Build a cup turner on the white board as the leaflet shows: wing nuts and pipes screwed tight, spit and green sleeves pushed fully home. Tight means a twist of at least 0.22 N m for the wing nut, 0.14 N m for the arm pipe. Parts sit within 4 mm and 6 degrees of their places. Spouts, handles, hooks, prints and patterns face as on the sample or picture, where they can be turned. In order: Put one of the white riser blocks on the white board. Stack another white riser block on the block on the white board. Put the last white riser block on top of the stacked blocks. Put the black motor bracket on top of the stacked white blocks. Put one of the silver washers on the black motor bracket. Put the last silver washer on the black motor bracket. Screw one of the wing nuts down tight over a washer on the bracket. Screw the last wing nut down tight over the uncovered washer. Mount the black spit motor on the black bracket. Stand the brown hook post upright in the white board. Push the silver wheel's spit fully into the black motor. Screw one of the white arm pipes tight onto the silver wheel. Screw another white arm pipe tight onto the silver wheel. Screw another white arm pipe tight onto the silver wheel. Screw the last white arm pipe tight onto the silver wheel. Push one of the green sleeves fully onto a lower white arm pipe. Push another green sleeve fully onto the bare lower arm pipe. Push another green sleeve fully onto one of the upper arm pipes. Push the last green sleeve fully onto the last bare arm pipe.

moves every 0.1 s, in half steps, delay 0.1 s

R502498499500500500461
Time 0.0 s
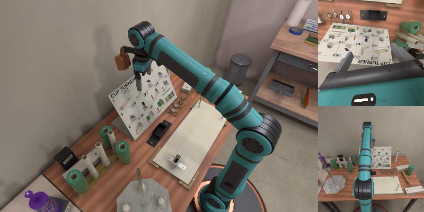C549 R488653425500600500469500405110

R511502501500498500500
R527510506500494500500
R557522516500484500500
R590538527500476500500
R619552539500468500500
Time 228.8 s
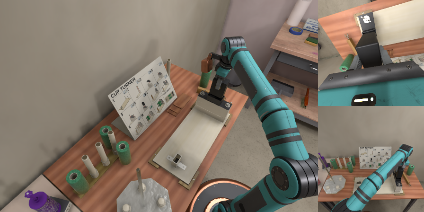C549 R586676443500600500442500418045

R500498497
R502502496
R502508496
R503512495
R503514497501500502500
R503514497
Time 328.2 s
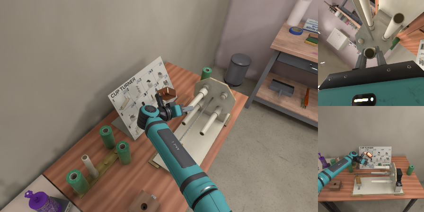C549 R542674402581532548448577537026

R502500493
R497498487
R494498481
R493496480
R490496480
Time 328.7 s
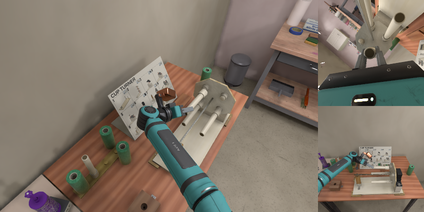C549 R542674401581532548447577537026

R491496484
hold
hold
hold
hold
R500498500
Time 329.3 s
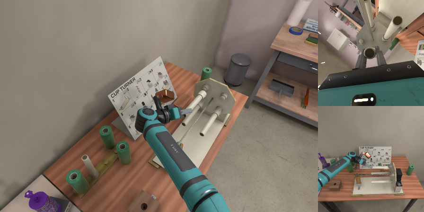C549 R540674398581532548448577537026

R501498504
R504500510
R508500515500502500500
R512498516
R512498516
R511496512
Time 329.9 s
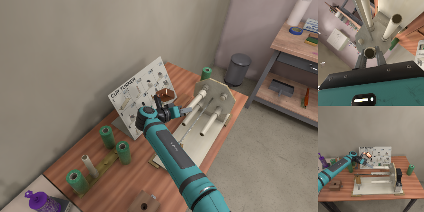C549 R541675401582533548448577537026

R509496508
hold
hold
R506498500
R500498494
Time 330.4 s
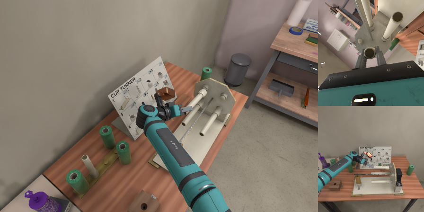C549 R541675402582533547448577537026

R498498489
R495496486
R495496486
hold
hold
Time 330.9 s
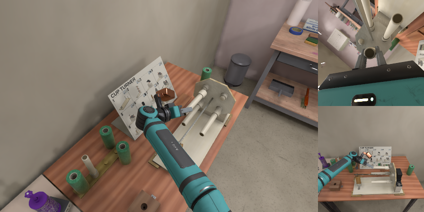C549 R541675401582532547448577537026

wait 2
R502496496
R502494496
R505492496
R507490496
R509490498
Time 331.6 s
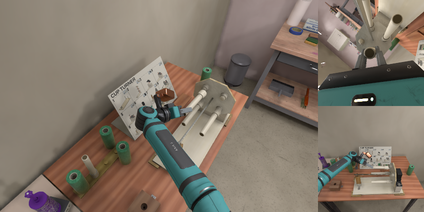C549 R541675400582532548448577537026

R510492502
R511494506
R512496511
R511496509
R508496506
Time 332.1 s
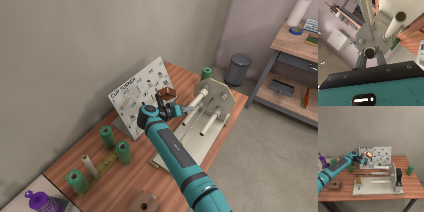C549 R542674401582533547448577537026

hold
hold
R504498499
R500498494
R496498490
R494496484
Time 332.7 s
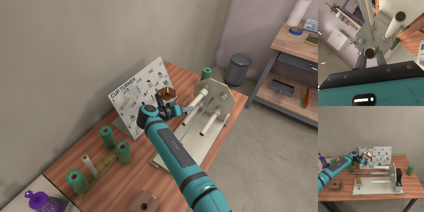C549 R542674401582533547448577537026

hold
hold
hold
hold
hold
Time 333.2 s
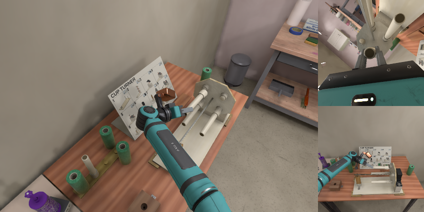C549 R542674400582532548448577537026

R500498497
R502500499
R503502500
R505504503
R508502506
R511500509
R512498511
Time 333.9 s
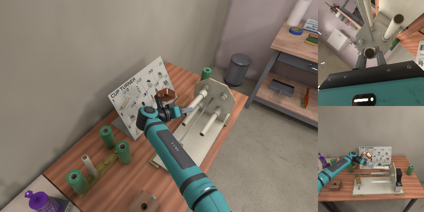C549 R542675400582532548448577537026

R509496508
R508496506
hold
hold
R504498499
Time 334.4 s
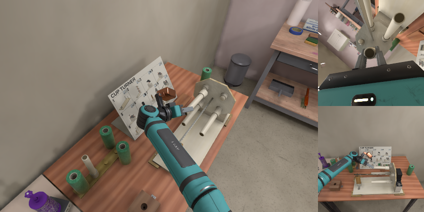C549 R542675401582533547448577537026

R502498493
R498498489
R494496484
hold
hold
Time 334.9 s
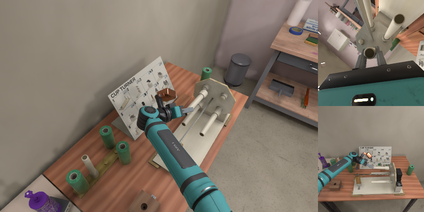C549 R542675400582532548448577537026

hold
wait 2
R500496497
R499494498
R497494500
R497492503
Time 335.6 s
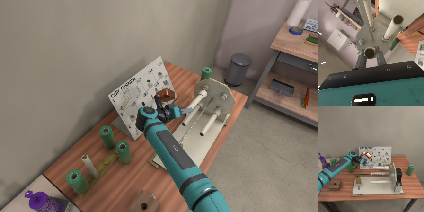C549 R541675400582532548448577537026

R501492504
R504492507
R508494509
R509496511
R509496511
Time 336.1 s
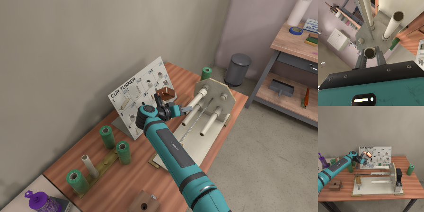C549 R541674401582533548448577537026

R508496506
R508496506
hold
hold
R504498499
R500498494
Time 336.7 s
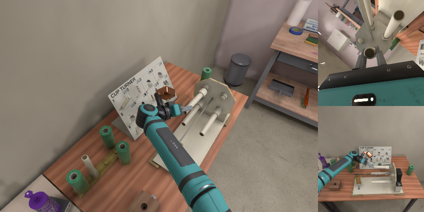C549 R541674402582533547448577537026

R496498490
R494496484
R494496484
hold
hold
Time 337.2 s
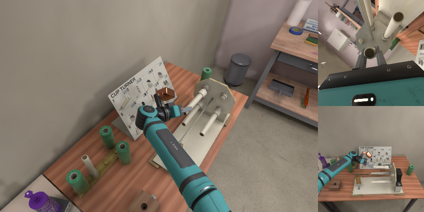C549 R541674401582532547448577537026

hold
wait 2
R503500497
R503502497
R506504498
R507504499
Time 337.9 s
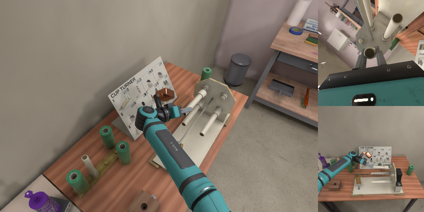C549 R541674400582532548448577537026

R510502502
R511500506
R511498509
R511498509
R508498506
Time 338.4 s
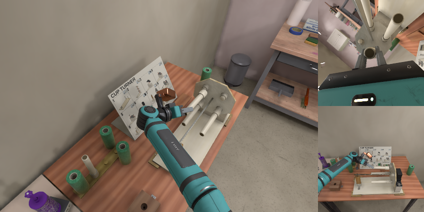C549 R542675401582533548448577537026

R508498506
hold
hold
R504498499
R500498494
R496498490
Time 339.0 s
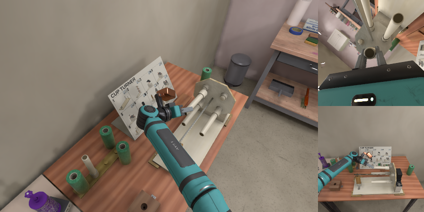C549 R542675401582533547448577537026

R494496484
R494496484
hold
hold
hold
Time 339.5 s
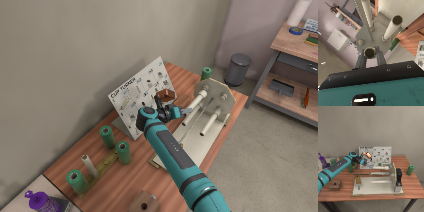C549 R541675400582532548448577537026

hold
R499492496
R498486494
R499484496
R502484499
R505490503
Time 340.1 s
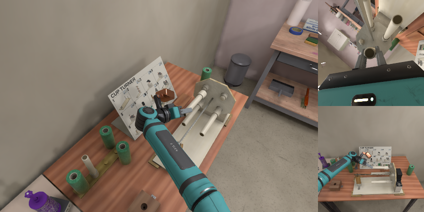C549 R541674399582533548448577537026

R508494509
R511496512
R512496514
R511496509
R508496506
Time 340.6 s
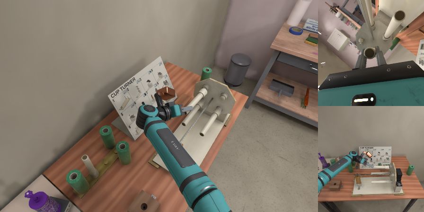C549 R542673401582533548448577537026

R508496506
hold
hold
hold
R504498499
R502498493
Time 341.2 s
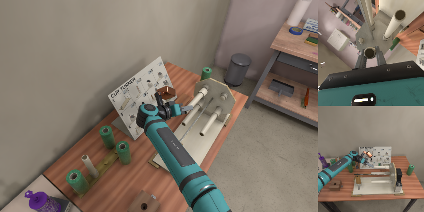C549 R542673402582533547448577537026

R498498489
R494496484
hold
R495496488
R499496493
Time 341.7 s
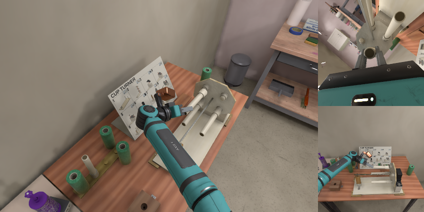C549 R541673400582532548448577537026

hold
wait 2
R500498497
R499500498
R498502501
R498502501
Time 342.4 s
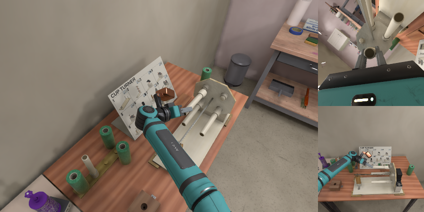C549 R541673400582532548448577537026

R501502504
R504500507
R508500509
R509498511
R511496509
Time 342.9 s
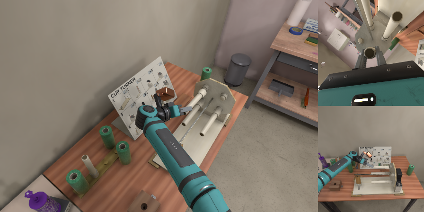C549 R541674402582533548448577537026

R508496506
R508496506
hold
hold
R504498499
R500498494
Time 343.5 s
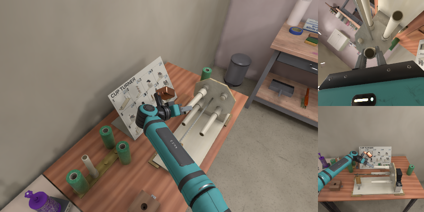C549 R541674402582533547448577537026

R497498487
R494496484
R494496484
hold
hold
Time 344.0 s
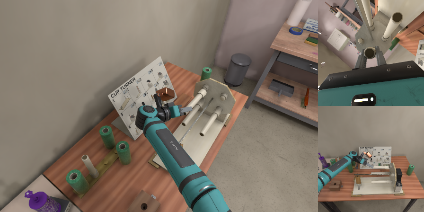C549 R541674401582532548448577537026

hold
hold
R503496492
R505496488
R508496488
R511494491
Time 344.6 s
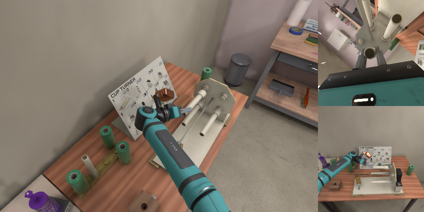C549 R540674400582532548448577537026

R513496499
R514496507
R512496511
R513496512
R511496509
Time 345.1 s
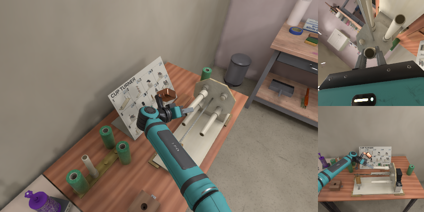C549 R542674400582533548448577537026

R509496508
hold
hold
hold
hold
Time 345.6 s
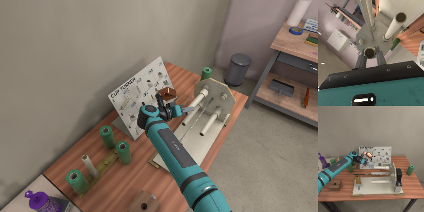C549 R543674401582533547448577537026

R507498502
R503500497
R501500492
R497498487
R494498484
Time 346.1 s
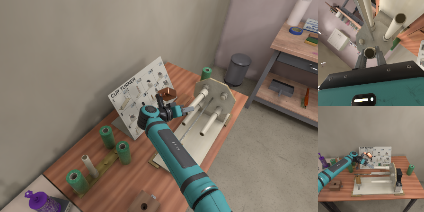C549 R543674401582532548448577537026

R495496486
R495496488
hold
hold
hold
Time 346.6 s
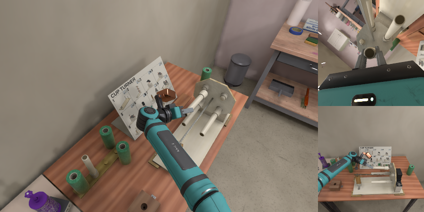C549 R542674399582532548448577537026

hold
R496500498
R490502498
R490504501
R493502504
R499500508
R505498509
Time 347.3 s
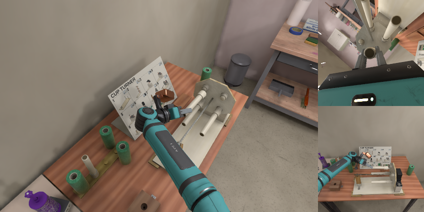C549 R540675399582532548448577537026

R511498512
R512498511
R512496511
R509496508
hold
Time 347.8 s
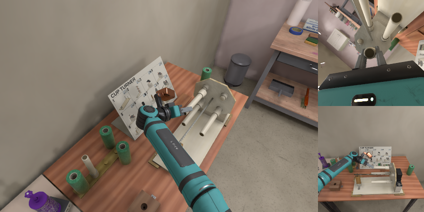C549 R541676402582533548448577537026

hold
R503498500
R500498494
R495498488
R494498484
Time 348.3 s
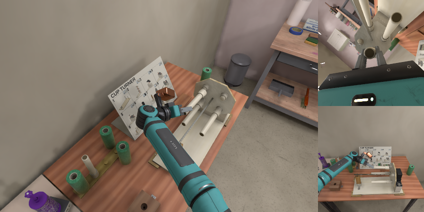C549 R541675402582533547448577537026

R494496484
hold
hold
hold
hold
R502492493
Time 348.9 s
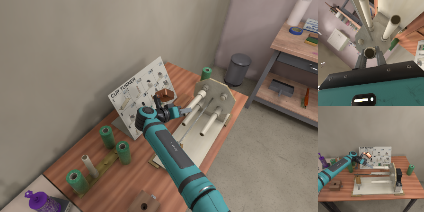C549 R540675400582532548448577537026

R505486488
R508484488
R511484491
R511488498
R511492506
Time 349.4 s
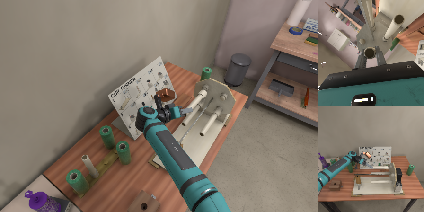C549 R541674399582533548448577537026

R512494511
R512496514
R512496511
R509496508
hold
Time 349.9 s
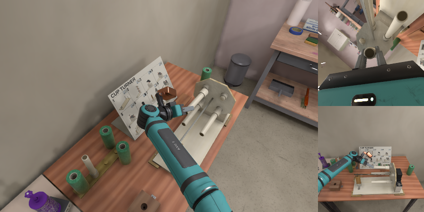C549 R543673401582533547448577537026

hold
R504498499
R502498493
R497498487
R494496484
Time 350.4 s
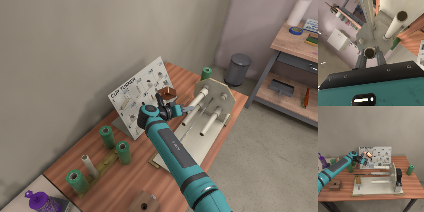C549 R543673401582532548448577537026

R494496484
hold
hold
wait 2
R499502496
R499506493
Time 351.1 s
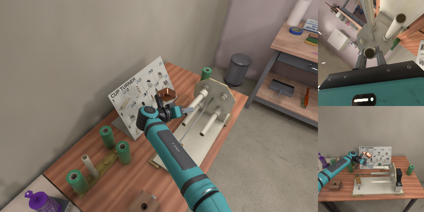C549 R542673399582532548448577537026

R499508493
R503508497
R505504503
R509502508
R512498511
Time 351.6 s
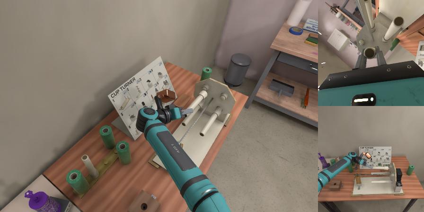C549 R542675399582532548448577537026

R512496511
R511496509
R508496506
R508496506
hold
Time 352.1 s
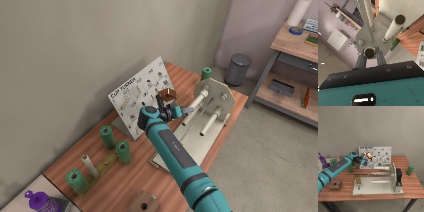C549 R543675401582533547448577537026

hold
R504498499
R500498494
R495498488
R494496484
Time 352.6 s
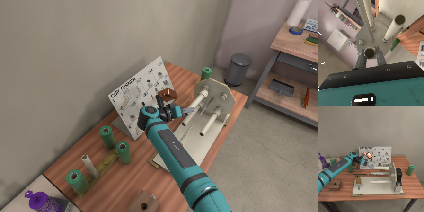C549 R543675401582532547448577537026

R494496484
hold
hold
hold
hold
R496492498
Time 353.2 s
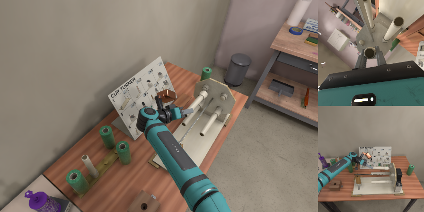C549 R542675399582532548448577537026

R489488499
R489486502
R491486505
R498488507
R504492510
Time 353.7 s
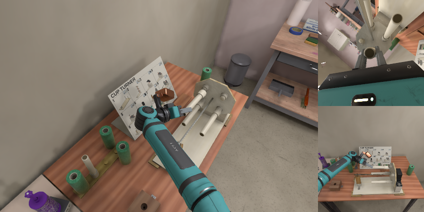C549 R540674400582533547448577537026

R509494513
R512496514
R512496511
R509496508
hold
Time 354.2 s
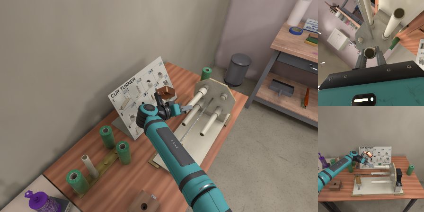C549 R541673402582532548448577537026

hold
hold
hold
hold
R502498496504500505500
R502500496511500512500
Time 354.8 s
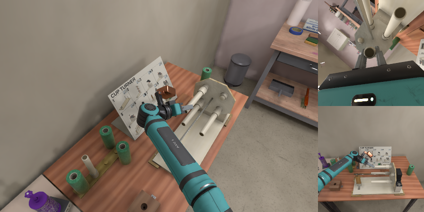C549 R542673403582532548448577537026

R503504495518500524500
R502506496526500536500
R502506499530500543500
R500506500530502546500
R500504500526502538500
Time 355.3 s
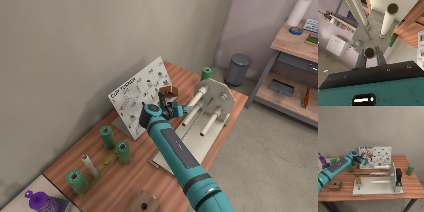C549 R542674403576539553436562546026

R500502500518502529515
R502500499510502518500
R502500499505502509500
hold
R502498496498502501500
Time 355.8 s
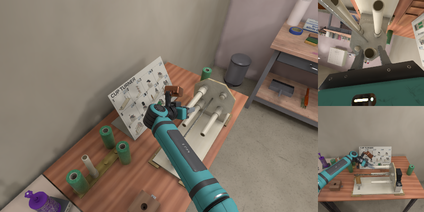C549 R542676403568546558427543553041

R507498499489504499500
R513500502475508498500
R517502507454518496500
R518502511438528493500
R515500514428538491500
